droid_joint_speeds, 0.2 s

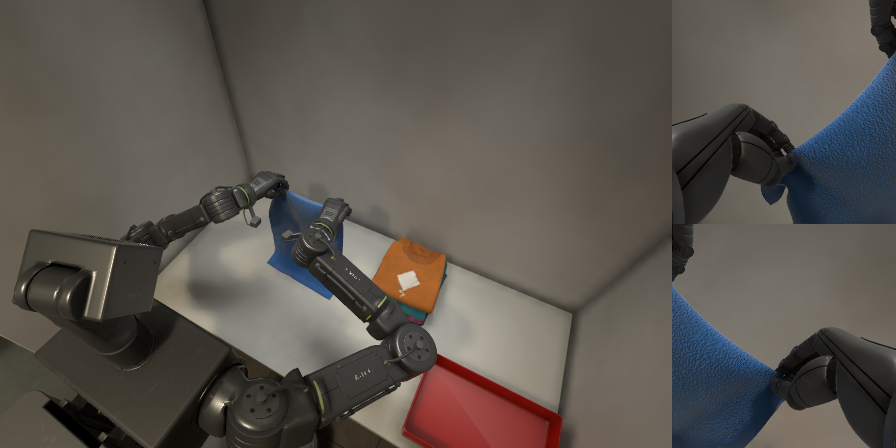R joints 67 37 -67 122 10 -78 69, 576 -63 338, 58 8 -81, 80 11 59, 0, tips 14 38 102, 17 52 106, 4 50 105, -11 44 102, -23 46 92. L joints 46 36 -41 125 11 -74 47, 575 110 338, 58 -10 -81, -80 14 -59, 0, tips 14 -39 101, 18 -51 105, 3 -48 104, -10 -44 102, -24 -46 92. Torso joints 780. Base. Camera 41 -376 1069, 54 31 -78, 49 -87 -1

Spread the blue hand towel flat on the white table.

[0.00, 0.02, 0.03, 0.04, -0.06, 0.01, 0.02, 1.00, 0.002, 0.005, -0.005, 0.000, 0.000, 0.000, 0.000, 0.000, 0.000, 0.000, -0.005, 0.000, 0.000, -0.005, 0.000, 0.07, 0.01, -0.02, 0.03, 0.02, -0.02, 0.04, 1.00, 0.000, 0.000, 0.000, 0.000, 0.000, 0.000, 0.000, 0.000, 0.000, 0.000, 0.000, 0.000, 0.000, 0.000, 0.000, 0.001, 0.000, 0.000, 0.00]
